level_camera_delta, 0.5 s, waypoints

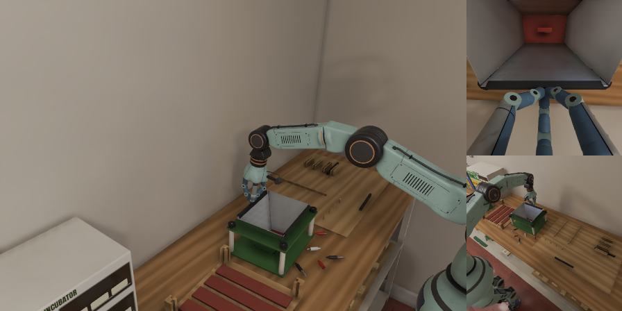R 85 748 1184, -10 99 5, -89 -6 -46, 0, tips 0 -7 146, 5 4 147, -7 4 147. Base. Camera 1739, 1 44 90, 100 -2 0

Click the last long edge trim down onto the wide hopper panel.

R501505499499500499507t500513493i482488487m519489487 B500500500
